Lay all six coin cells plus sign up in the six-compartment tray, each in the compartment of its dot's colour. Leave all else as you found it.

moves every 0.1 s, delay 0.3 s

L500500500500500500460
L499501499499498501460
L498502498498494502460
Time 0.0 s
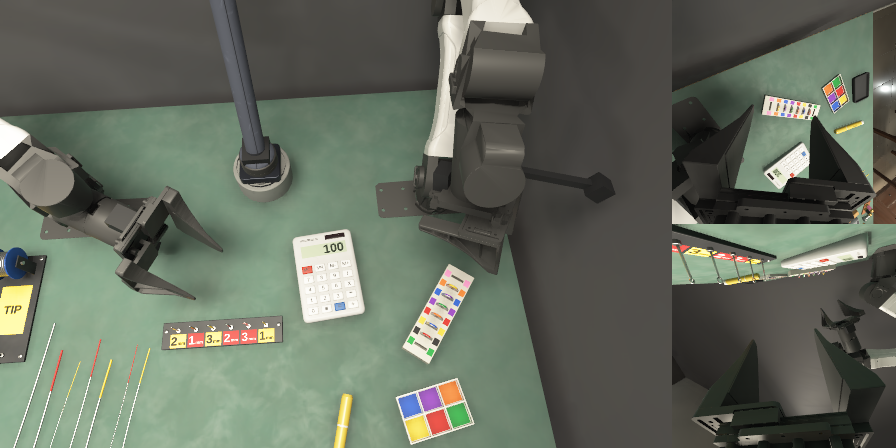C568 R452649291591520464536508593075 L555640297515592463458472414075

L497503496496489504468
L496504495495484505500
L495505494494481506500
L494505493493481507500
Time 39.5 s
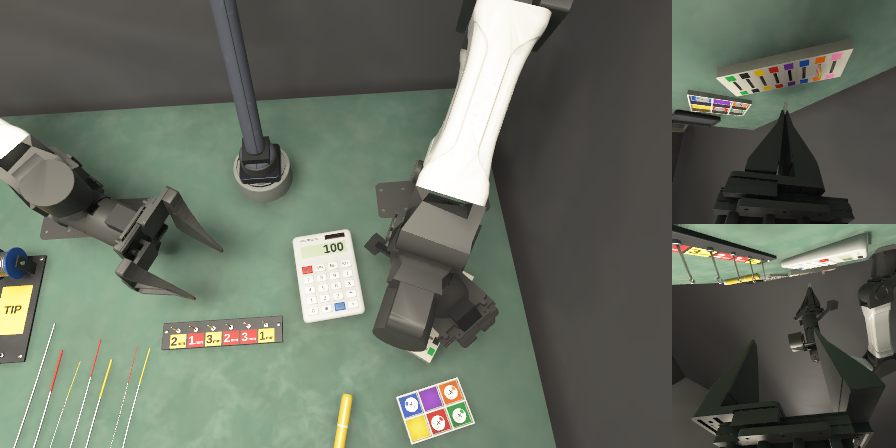C568 R452649291591520464536508593075 L540659278552579469573477564002

L492502474507517491500
L492503473507518491500
L493504473507518491500
L493506474507518490500
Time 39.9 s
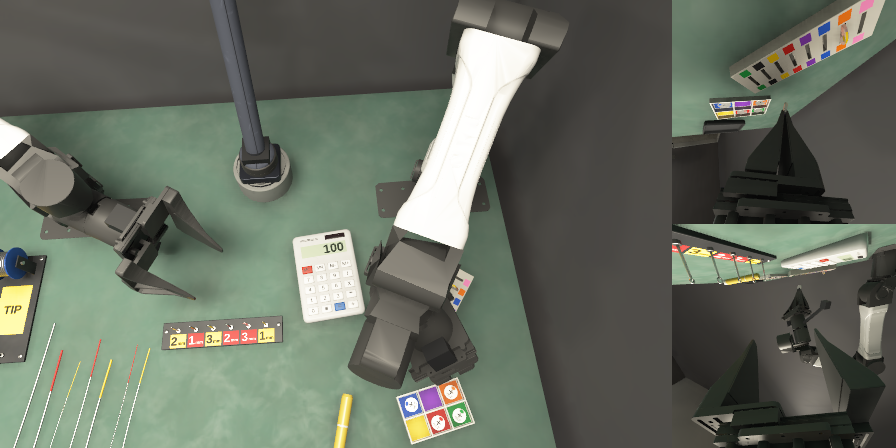C568 R452649291591520464536507593075 L537659268553577465582462543002

L493507476507517490500
L493508478508517491500
L494508480507517491500
L496509483506516492500
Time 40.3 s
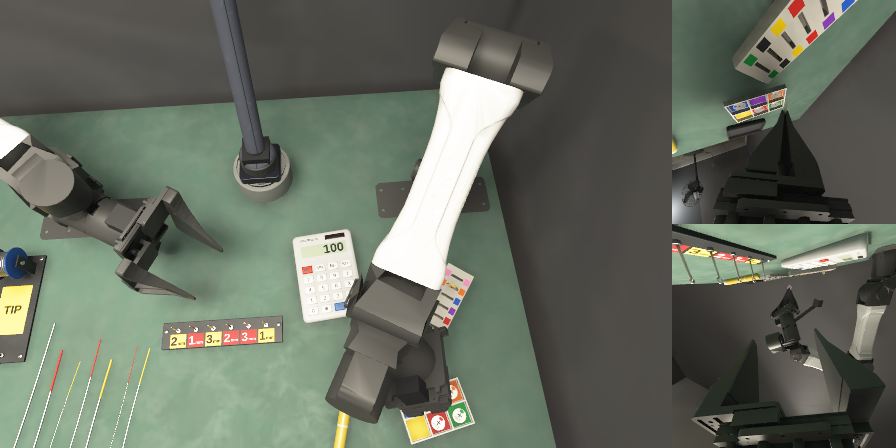C568 R452649291591520464536508593075 L534660259554574460584450519002

L497509488505513493500
L498508493504509495500
L499506497503506496500
L500504499
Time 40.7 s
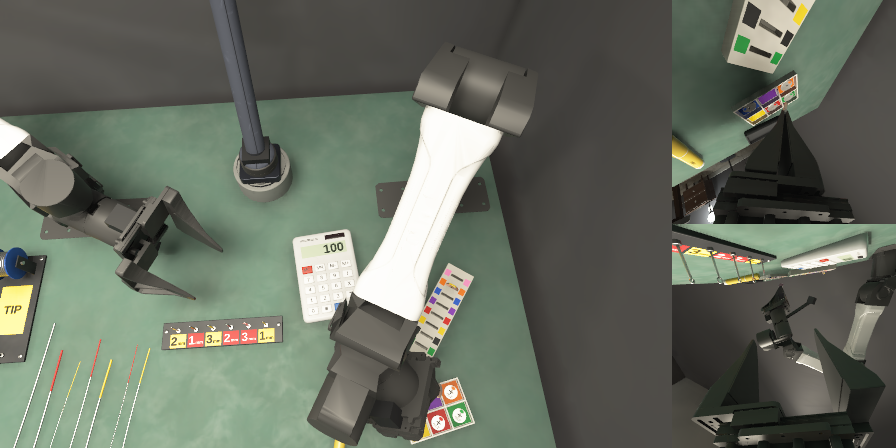C568 R452649291591520464536508593075 L532664252553572455580440496002

hold
hold
hold
L500504501
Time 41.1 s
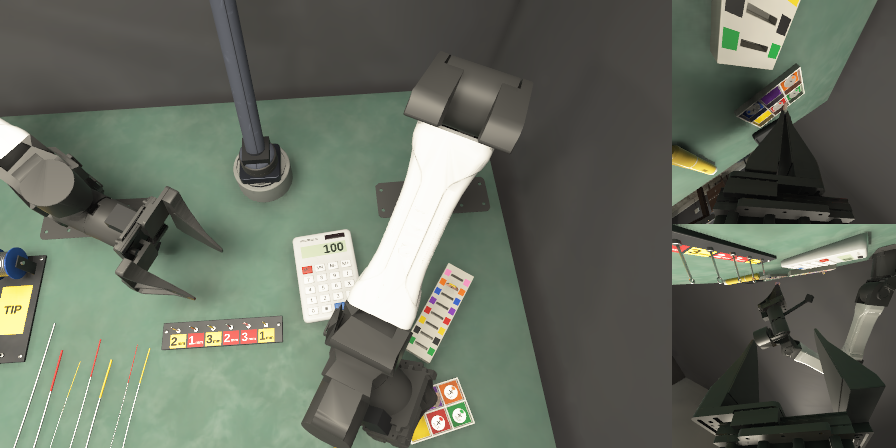C568 R452649291591520464536508593075 L532665250552572453576436487002

L500507501501501499500
L500510501
L500512501
L500512500
L500511500
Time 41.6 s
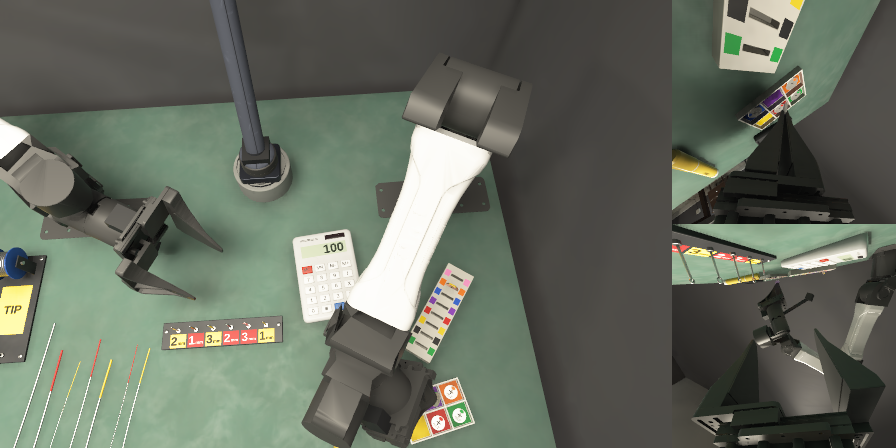C568 R452649291591520464536508593075 L532667250552572453576436486002

L499508500500501499500
L500505500500501499511
hold
L500503501501500499500
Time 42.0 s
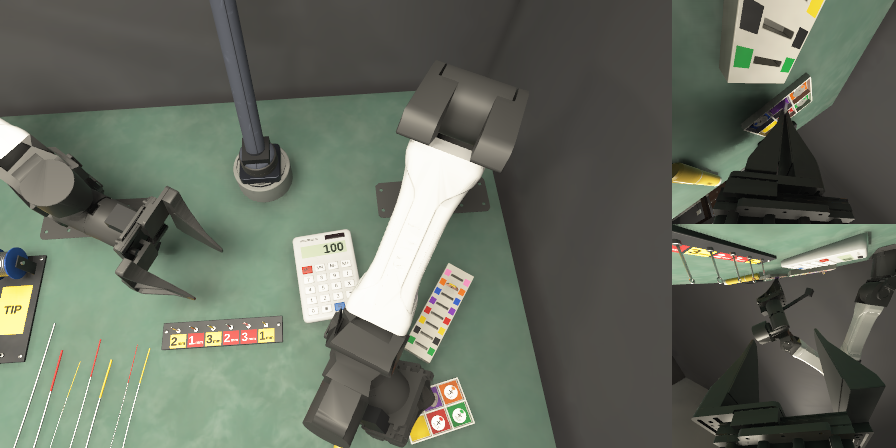C568 R452649291591520464536508593075 L532671250552572453576436486002

hold
hold
hold
L498499501
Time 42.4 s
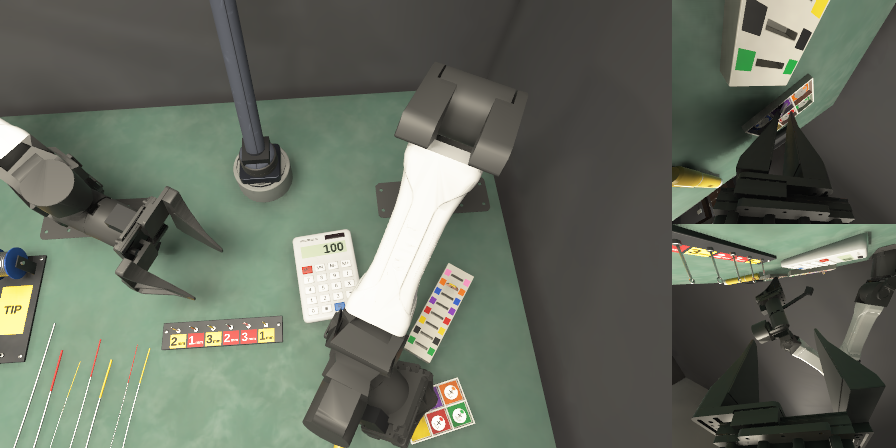C568 R452649291591520464536508593075 L532671250552571453575436486013

L496496501500500500500
L493493502499497501500
L491490503496493503500
L492486506494488506500
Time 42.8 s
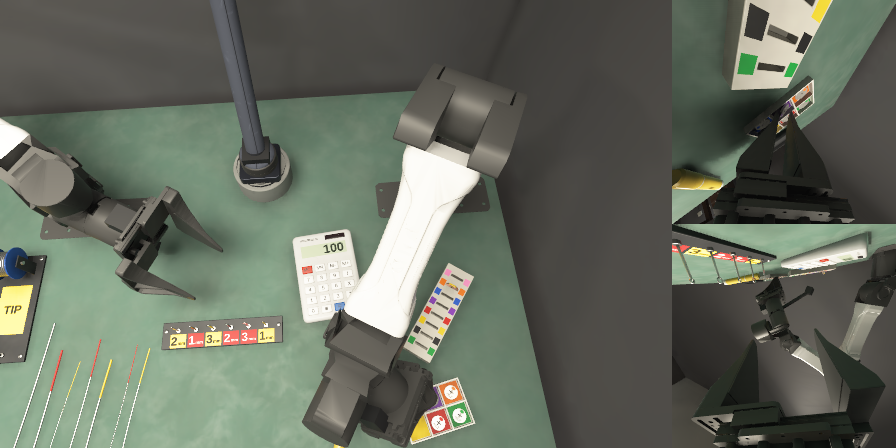C568 R452649291591520464536508593075 L532671250552571454575436486013

L496483510493485508500
L501482515492483509500
L502484520491483510500
L505487523491483510500
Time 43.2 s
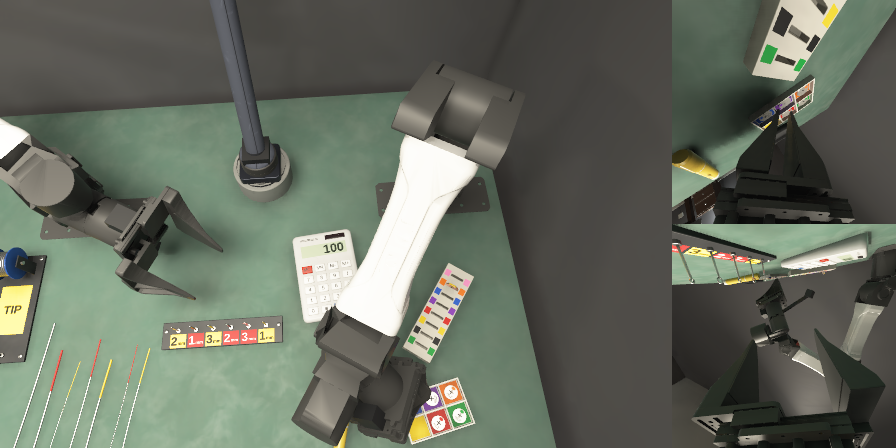C568 R452649291591520464536508593075 L529668252554572456579439497013

L509490526492482510500
L512493527493482509500
L512495528493482509500
L512496528493483509500
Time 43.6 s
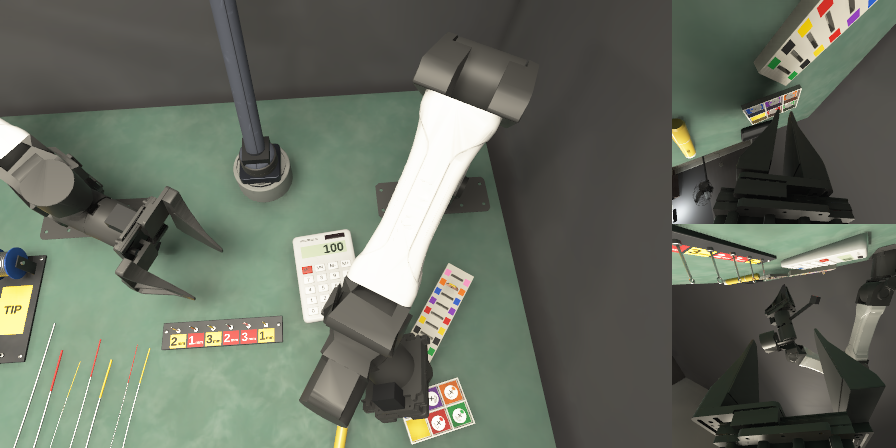C568 R452649291591520464536507593075 L530663259554574460584450521013

L512496528492483510500
L513498528492482510500
L513499528492482509500
L513501528493482509500
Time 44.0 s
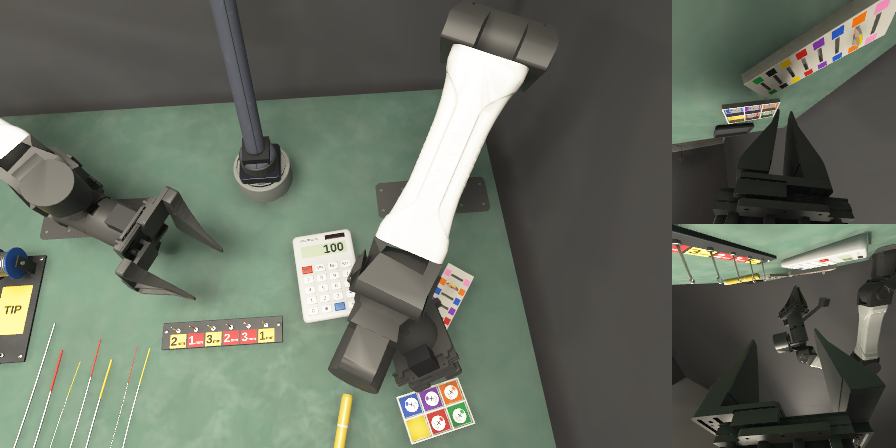C568 R452649291591520464536507593075 L535661269554577465582463545013

L512502528493483509500
L512503527493483510500
L511504525493483510500
L510506523493483509500
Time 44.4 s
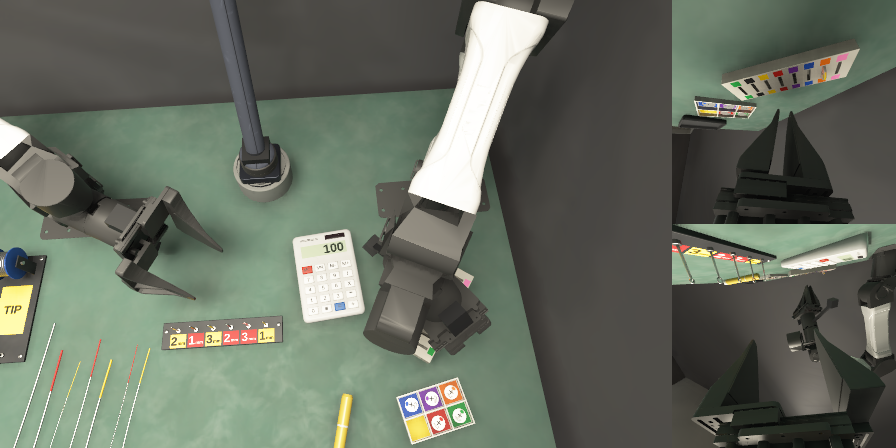C568 R452649291591520464536507593075 L540660279552580469572479566013

L509507520494484508500
L506508514495487507500
L504507509496490505500
L501506505498494503500
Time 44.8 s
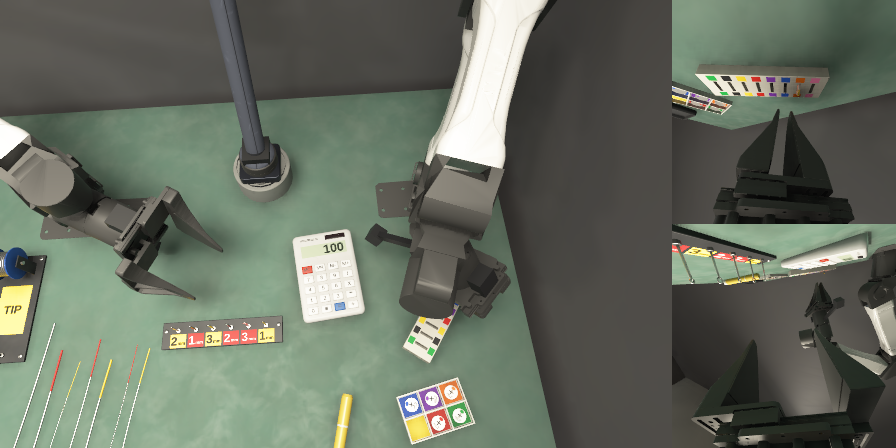C568 R452649291591520464536508593075 L544662288548583472558494581013

L501504502499497502500
hold
hold
hold
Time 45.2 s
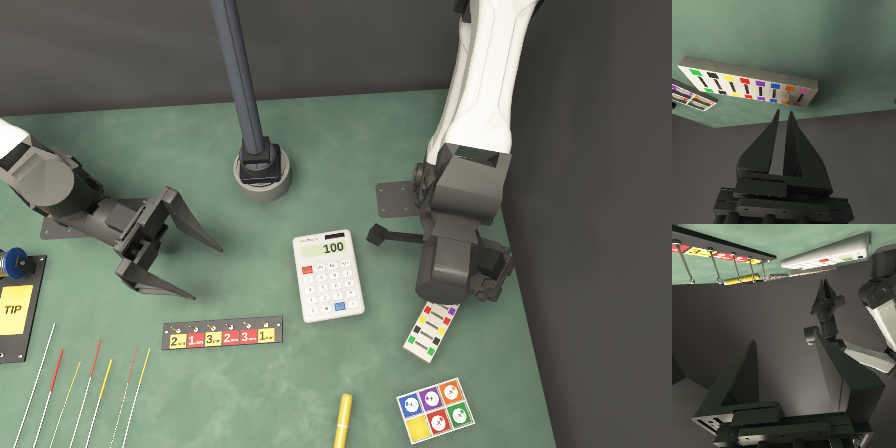C568 R452649291591520464536507593075 L545664291547584474549500587013

L500503501499499501500
L501505501
L502508501499499501500
L502509501
L501510501
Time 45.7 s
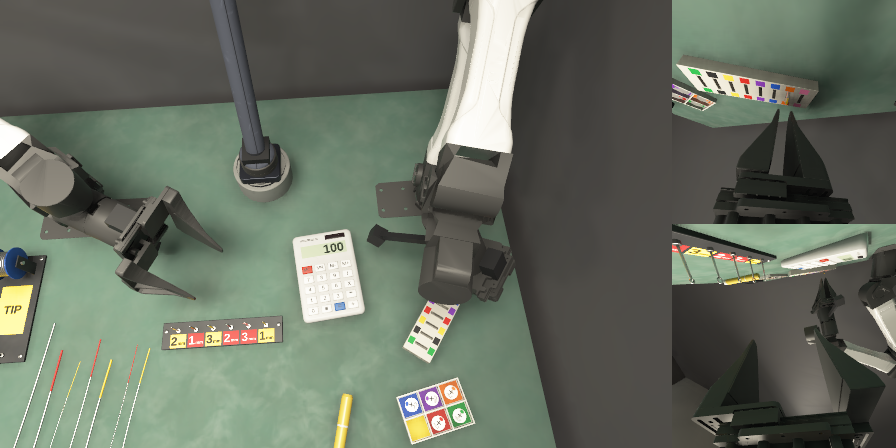C568 R452649291591520464536508593075 L545664291546585474548501588013

L500509500
L500507500
hold
L500503501
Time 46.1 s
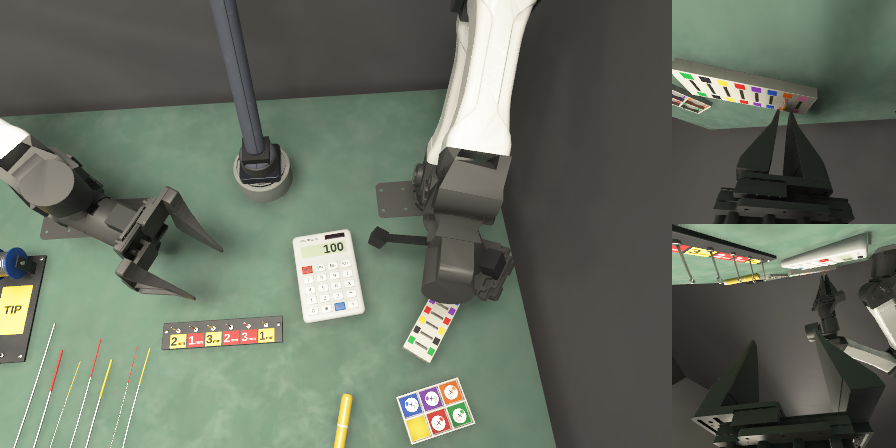C568 R452649291591520464536508593075 L546667291546585473547502588013

hold
L500502501500500500487
hold
hold
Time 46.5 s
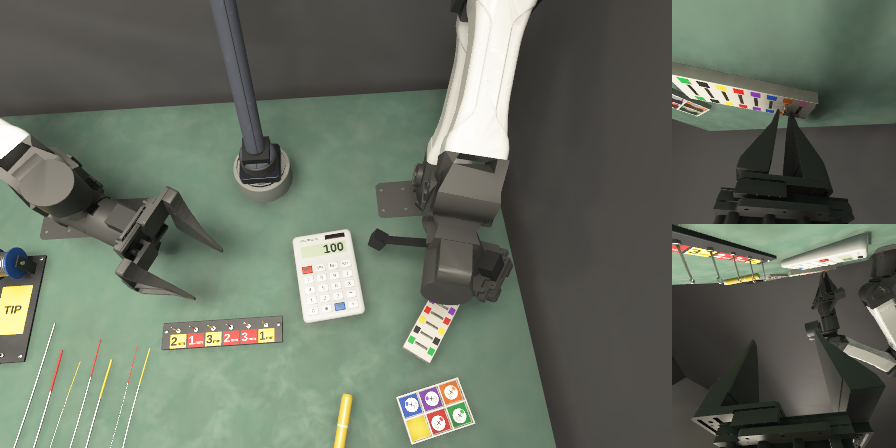C568 R452649291591520464536508593075 L546669291546584473547503588013

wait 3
L500496500
L500489500500500501500
L500481498498500503500
L497476492495501506500
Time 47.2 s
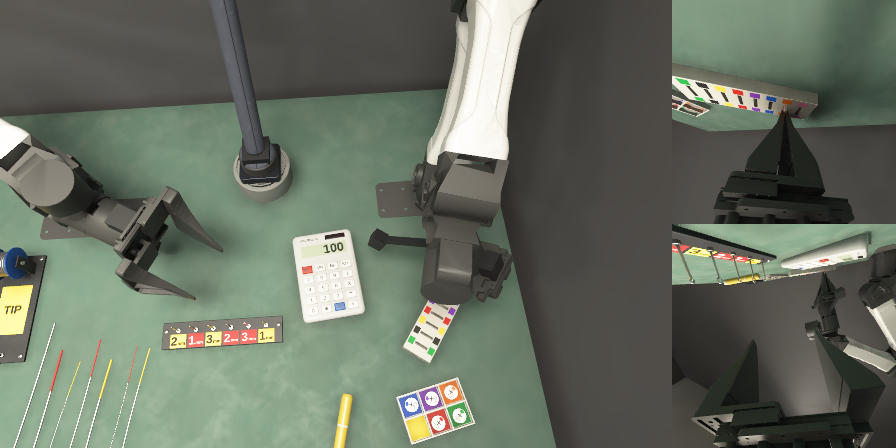C568 R452649291591520464536508593075 L546669291546584473547503588002

L493478479492502509500
L489483467491503511500
L486489456490504511500
L484493450490504511500
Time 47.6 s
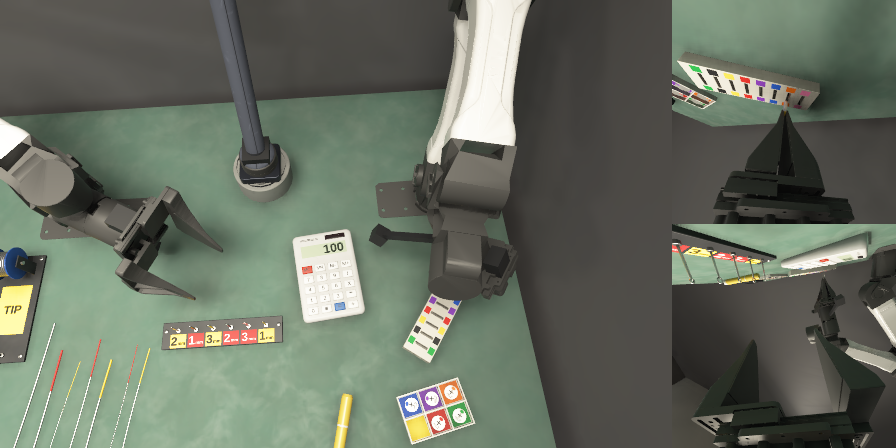C568 R452649291591520464536508593075 L546663290543585471547506588002

L483497447489504512500
L483500446489504512500
L482503446490504512500
L482505446490504512500
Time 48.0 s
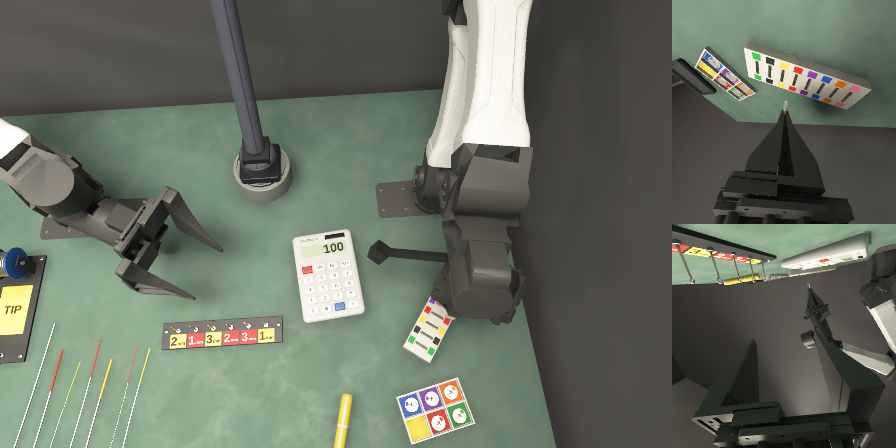C568 R452649291591520464536508593075 L541659276529586459549523584002

L484507450490503512500
L487509455490503511500
L489510463490503511500
L492510472490503511500
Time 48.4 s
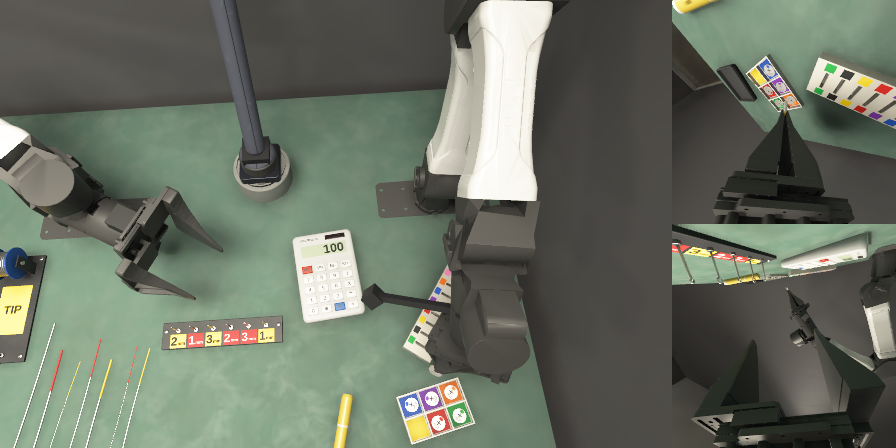C568 R452649291591520464536507593075 L534660256513583447548542577002

L494510482492503509500
L497510490495502507500
L498508496497501505500
L500505499
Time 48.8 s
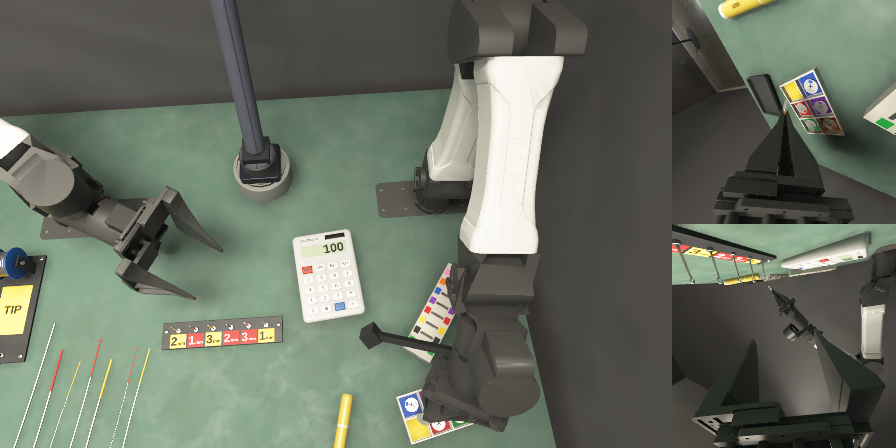C568 R452649291591520464536508593075 L529663242499577436544558569002

L500503500
hold
L500502500500500501500
hold
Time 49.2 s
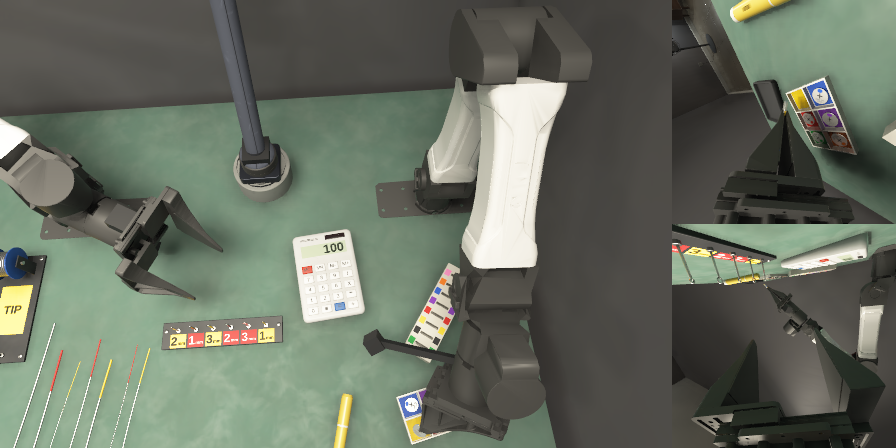C568 R452649291591520464536508593075 L528666239493573432541565564002

hold
L501505501
L501508501
L501511502
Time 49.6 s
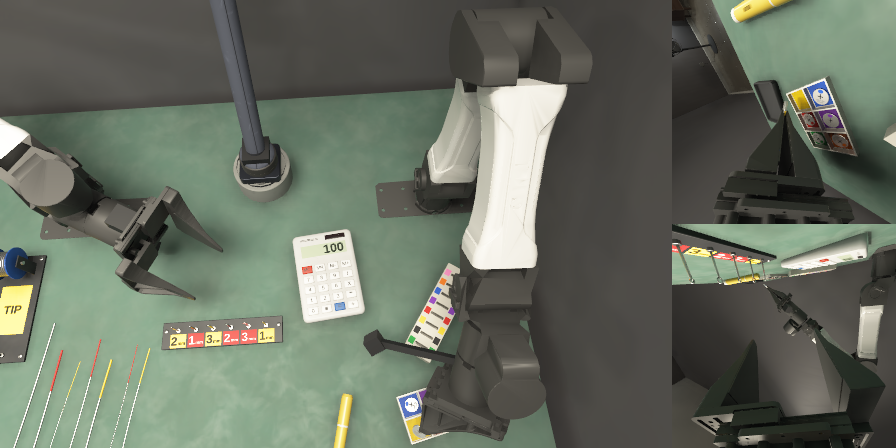C568 R452649291591520464536508593075 L528666239492572431541565564002

L501511501500499501500
L501511501
L500510500
L500508500
